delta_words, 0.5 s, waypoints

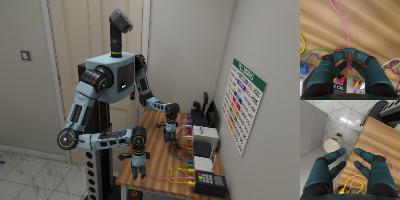R -17 695 663, 0 100 0, -23 0 97, 19, tips 19 -17 131, 19 17 131, -19 18 131, -19 -17 131. L 162 712 974, 0 100 1, -25 -1 97, 0, tips 19 3 131, 19 -7 132, -19 -13 130, -19 10 130. Base. Camera 798, 2 41 91, 100 -6 0

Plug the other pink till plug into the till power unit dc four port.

R right 0 tipaway 0 open 1t500500500i500500500m500500500r500500500 L right 75 down 20 near 87 cw 24t500471479i500542463m500539471r500461470 B500500500
